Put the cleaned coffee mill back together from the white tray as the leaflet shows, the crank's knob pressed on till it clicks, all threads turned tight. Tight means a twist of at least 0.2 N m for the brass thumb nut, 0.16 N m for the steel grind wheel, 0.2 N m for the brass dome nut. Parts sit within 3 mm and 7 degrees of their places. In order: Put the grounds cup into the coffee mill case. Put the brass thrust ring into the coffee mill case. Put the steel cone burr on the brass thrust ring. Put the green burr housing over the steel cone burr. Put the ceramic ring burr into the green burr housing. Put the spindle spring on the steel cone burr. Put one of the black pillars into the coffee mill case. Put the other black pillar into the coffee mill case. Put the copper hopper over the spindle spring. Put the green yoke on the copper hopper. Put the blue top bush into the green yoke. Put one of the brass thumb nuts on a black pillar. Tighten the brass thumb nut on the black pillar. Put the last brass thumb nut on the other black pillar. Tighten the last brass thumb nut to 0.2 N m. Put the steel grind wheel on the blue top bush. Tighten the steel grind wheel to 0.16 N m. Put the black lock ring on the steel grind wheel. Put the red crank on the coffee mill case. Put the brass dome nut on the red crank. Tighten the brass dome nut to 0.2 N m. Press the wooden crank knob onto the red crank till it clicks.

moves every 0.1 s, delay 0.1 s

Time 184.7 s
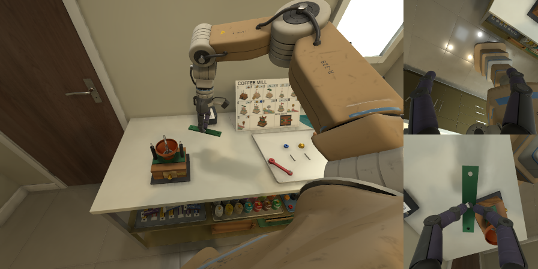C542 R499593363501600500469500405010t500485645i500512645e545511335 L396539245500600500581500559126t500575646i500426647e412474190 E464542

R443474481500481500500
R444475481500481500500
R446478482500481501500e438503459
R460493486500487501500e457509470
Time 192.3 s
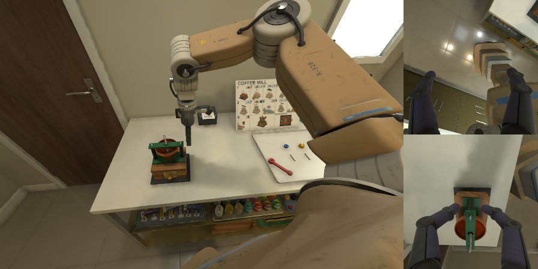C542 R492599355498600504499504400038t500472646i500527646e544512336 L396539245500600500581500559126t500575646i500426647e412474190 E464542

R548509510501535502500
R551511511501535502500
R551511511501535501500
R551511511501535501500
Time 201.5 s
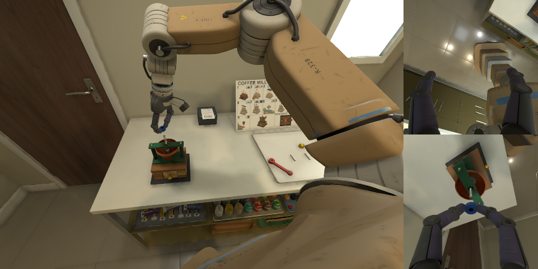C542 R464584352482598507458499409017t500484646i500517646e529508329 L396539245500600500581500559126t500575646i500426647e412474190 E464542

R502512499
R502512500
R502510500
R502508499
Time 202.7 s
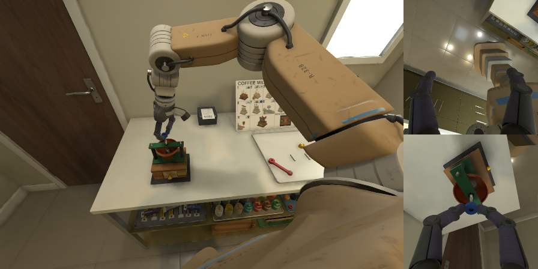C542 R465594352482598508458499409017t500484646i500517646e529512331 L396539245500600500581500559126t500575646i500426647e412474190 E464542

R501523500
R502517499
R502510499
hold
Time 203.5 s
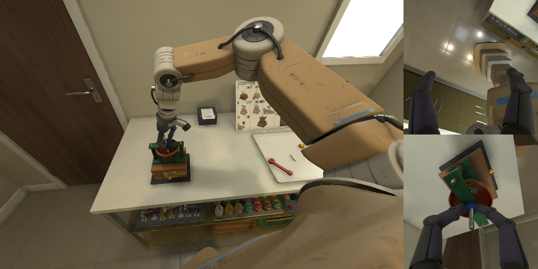C542 R465603352482598507458499409017t500484646i500517646e529518334 L396539245500600500581500559126t500575646i500426647e412474190 E464542

Rt500499500i500501500
Rt500497500i500502500
Rt500496500i500504500
Rt500490500i500508500
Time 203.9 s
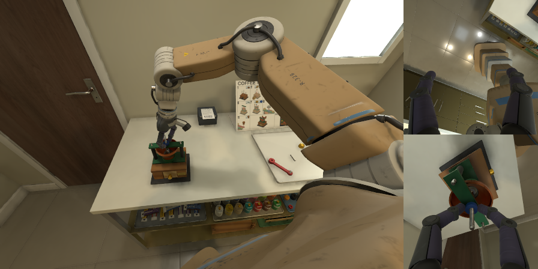C542 R465603352482598507458499409022t500481646i500520646e529518334 L396539245500600500581500559126t500575646i500426647e412474190 E464542

R501499499i500508500
Rt500494500i500505500
hold
R505492497
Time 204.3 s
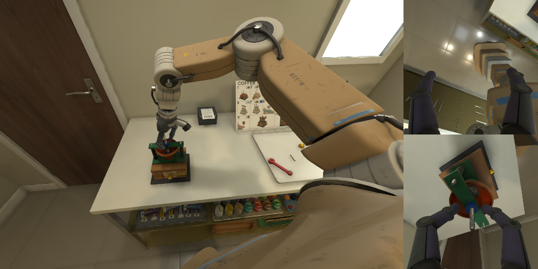C542 R465603352482598508458499409038t500473646i500527647e529518334 L396539245500600500581500559126t500575646i500426647e412474190 E464542

R512482494
R524476492
R537476492
R548485503499505500500
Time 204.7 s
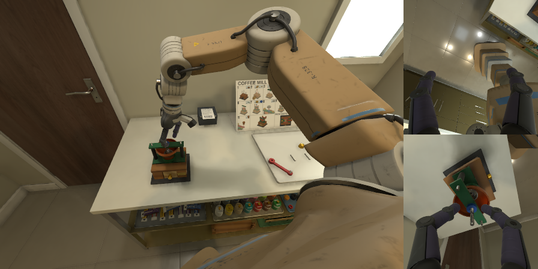C542 R472596350482598508458499409038t500472646i500527647e535514334 L396539245500600500581500559126t500575646i500426647e413474190 E464542

R553499517498511498500e541499507
R556510526498514497500e538505506
R556514529498514497500e537509505
R555514529498513498500
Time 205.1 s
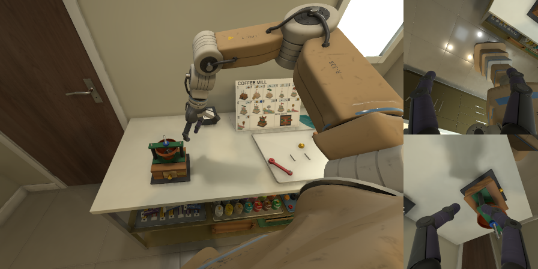C542 R493597358485598508445499416038t500472646i500527647e552513337 L395539245500600500581500559126t500575646i500426647e412474190 E464542

R555513528498513498500
R556514528499513497500
R556514528499513497500
R557514526499514497500
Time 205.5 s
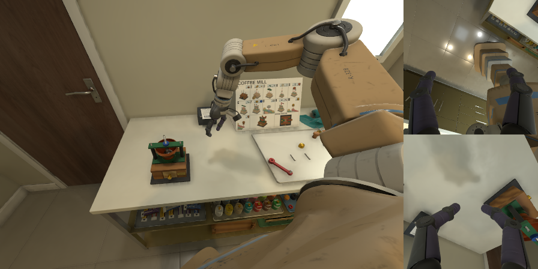C542 R516603370489599508430498428038t500472646i500527647e568518338 L396539245500600500581500559126t500575646i500426647e412474190 E464542

R558514523499514497500e523509497
R558514518499513498500
R559513514499513498500
R561514509498513498500
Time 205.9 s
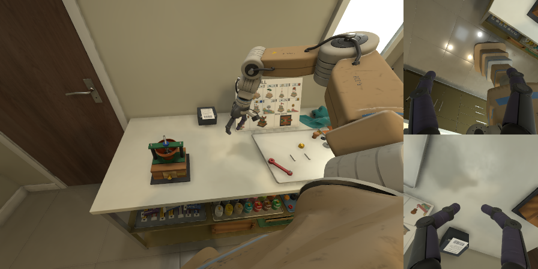C542 R541610379493600507418498443038t500472646i500527647e579523337 L395539245500600500581500559126t500575646i500426647e412474190 E464542

R561514505498512498500
R563515499499512498500
R562514495499511498500
R563514491498511499500e527519486
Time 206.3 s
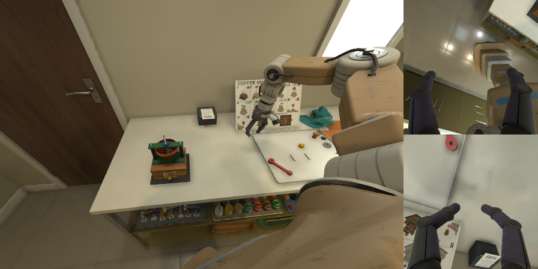C542 R567617381496600505409499459038t500472646i500527647e591529333 L395539245500600500581500559126t500575646i500426647e412474190 E464542

R561513490498511499500
R561513489499511498500
R562514489499511498500
R561513489498511499500
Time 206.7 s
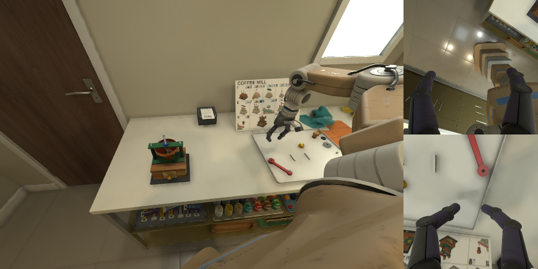C542 R593623377498600503404499474038t500472646i500527647e602536326 L395539245500600500581500559126t500575646i500426647e411474190 E464542

R559513490498510499500
R551511491499509498500
R538507494499507498500e493510506
R522503496e493509506 Le501500502
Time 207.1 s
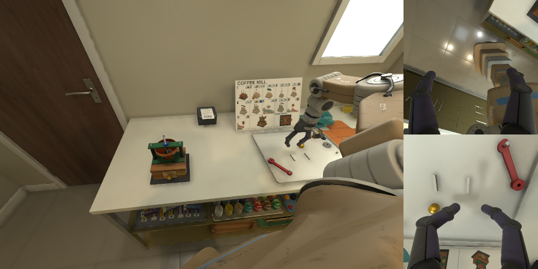C542 R616629374499600500401499488038t500472646i500527647e604540324 L395539245500600500581500559126t500575646i500426647e411474190 E464542

R508500497500501499500
hold
hold
R499498499
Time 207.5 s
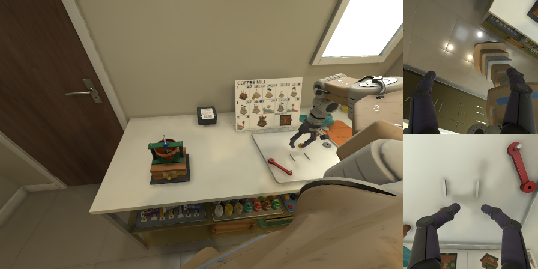C542 R620630373500600499401500489038t500472646i500527647e603542326 L395539245500600500581500559126t500575646i500426647e411474190 E464542

hold
B500499498
B500493487
B499483469
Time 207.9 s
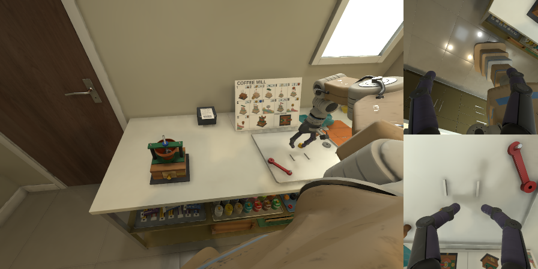C542 R620630374500600499401500489038t500472646i500527647e602542326 L395539245500600500581500559126t500575646i500426647e412474190 E464542

B498474451
B497469441
B497467438
B498470444
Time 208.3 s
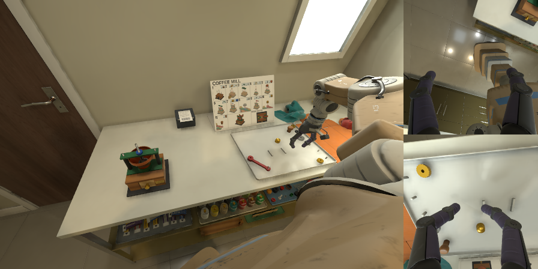C542 R620630373500600499401500490038t500472646i500527647e599542327 L395539245500600500581500559126t500575646i500426647e411474187 E464542

B498476455
B499486474
hold
hold
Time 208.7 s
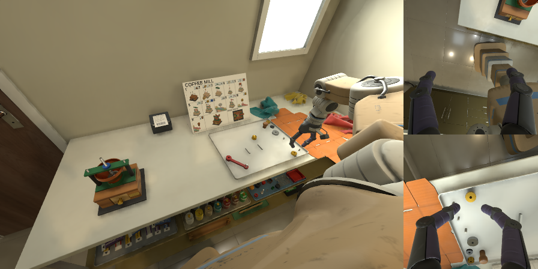C542 R619630373500600500401500489038t500472646i500527647e601542325 L394539244500600500581501559126t500575646i500426647e410474189 E464542

hold
hold
hold
hold
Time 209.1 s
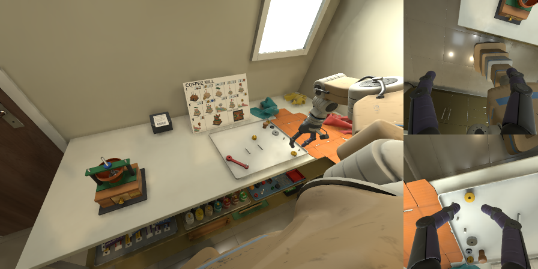C542 R620630374500600499401500489038t500472646i500527647e603542326 L395539245500600500581500559126t500575646i500426647e412474190 E464542

hold
hold
hold
hold
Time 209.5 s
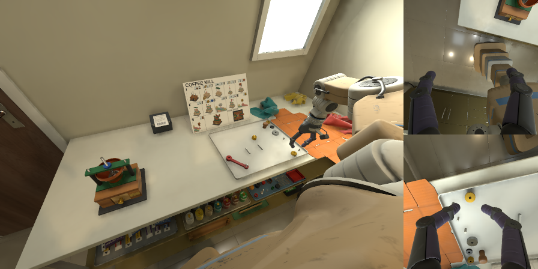C542 R620630374500600500401500489038t500472646i500527647e602542326 L395539245500600500581500559126t500575646i500426647e411474190 E464542

R500509498
R500520498
R500525498
R500523498501501500500
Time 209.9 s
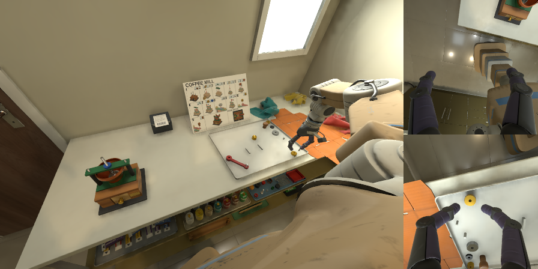C542 R620636373500600499401500489038t500472646i500527647e602544326 L395539245500600500581500559126t500575646i500426647e411474190 E464542

R500518498
R500511498
R500505498
hold
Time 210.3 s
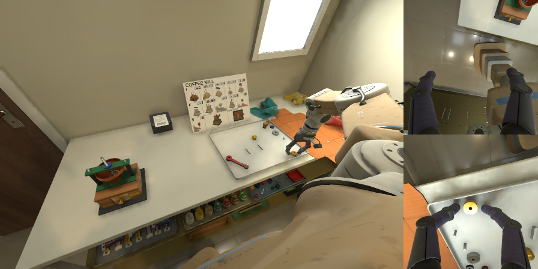C542 R620643373500600500400500490038t500472646i500527647e600547327 L395539245500600500581500559126t500575646i500426647e411474190 E464542

hold
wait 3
R498497498
R498496498
hold
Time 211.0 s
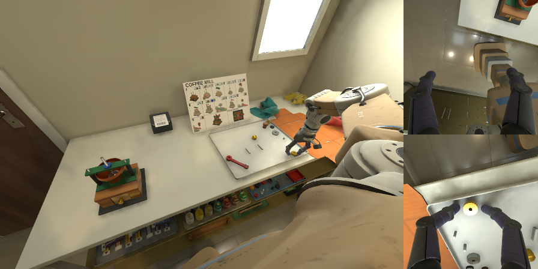C542 R620643373500600500400500490038t500472646i500527646e601547327 L395539245500600500581500559126t500575646i500426647e411474190 E464542

hold
hold
Rt500510500i500490500
Rt500504499i500494499
Rt500502500i500497500
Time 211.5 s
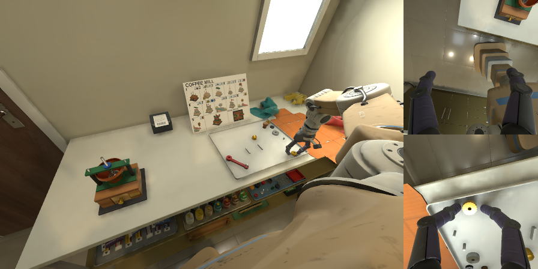C542 R620643373500600500400500490029t500477646i500523647e601547327 L395539245500600500581500559126t500575646i500426647e411474190 E464542

Rt500504500i500495500
Rt500504501i500496501
Rt500504500
Rt500504499i500494498
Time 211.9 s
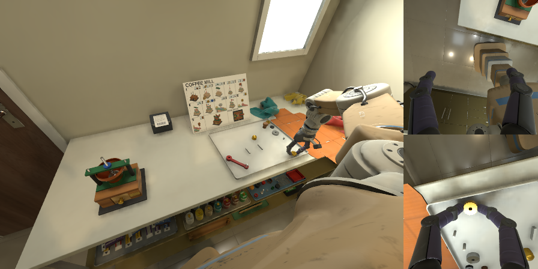C542 R620643373500600500400500490022t500480646i500519647e601547327 L395539245500600500581500559126t500575646i500426647e411474190 E464542

Rt500512495i500482492
Rt500519491i500472485
Rt500520490i500472485
R499496498t500521491i500471486
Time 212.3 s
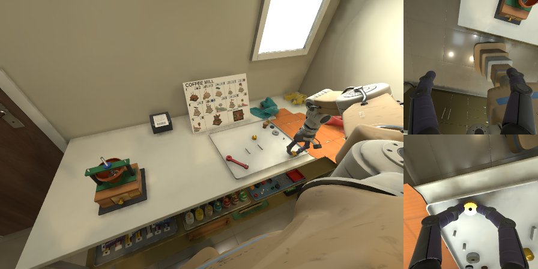C542 R620643373500600500400500490018t500482645i500516646e601547327 L395539245500600500581500559126t500575646i500426647e411474190 E464542

R499492498
R497489498500498500500
R493489498500494500500
R484489496500487500500
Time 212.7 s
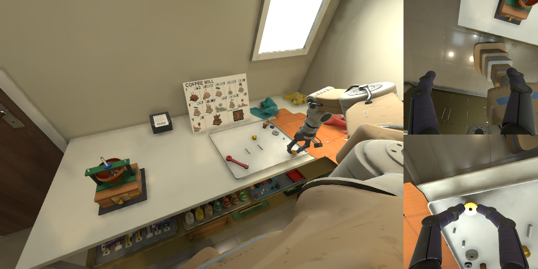C542 R619640373500600500401500488018t500482645i500517646e602546326 L395539245500600500581500559126t500575646i500426647e411474190 E464542

R473489494500478500500
R462487493500469500500
R458486493500465500500
R456485493500464500500
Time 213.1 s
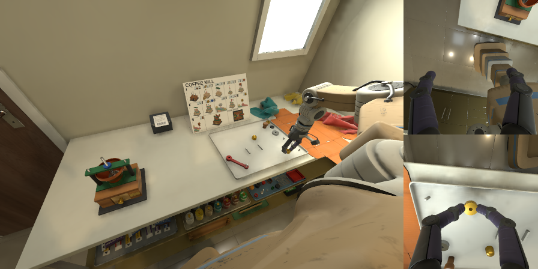C542 R607636371500600500411500455018t500482645i500517646e606543323 L395539245500600500581500559126t500575646i500426647e411474190 E464542

R456485493500463500500
R456486492500463501500
R455486492499463501500
R453485492499463501500
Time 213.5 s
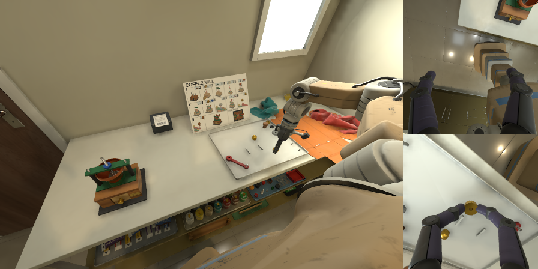C542 R589631369500600501447501415018t500482645i500517646e606542322 L395539245500600500581500559126t500575646i500426647e412474190 E464542

R450484492500464500500
R448483492500464500500
R446483491499463500500
R446483491499463501500e473487518
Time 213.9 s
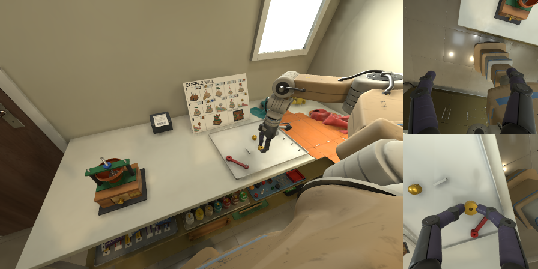C542 R568625366500600500497501400018t500482645i500517646e601539327 L395539245500600500581500559126t500575646i500426647e412474190 E464542

R448483491499465501500e470482518
R455484493500469501500e471482515
R464488494500476500500e474484512
R477492495500485500500e481491508
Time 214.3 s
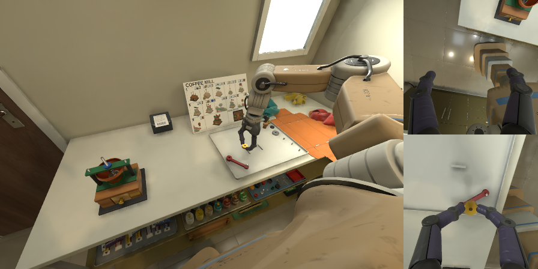C542 R548619363500600500544500410018t500482645i500517646e590533334 L395539245500600500581500559126t500575646i500426647e412474190 E464542

R489495497500493501500e492495503
hold
hold
hold
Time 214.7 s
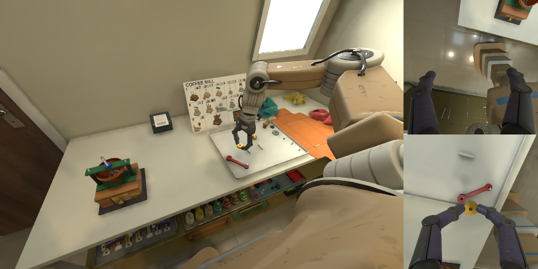C542 R543618363500600500552500415018t500482645i500517646e586530336 L396538245500600500581500559126t500575646i500426647e412474190 E464542

hold
hold
B499508508
B498523522
B497537534
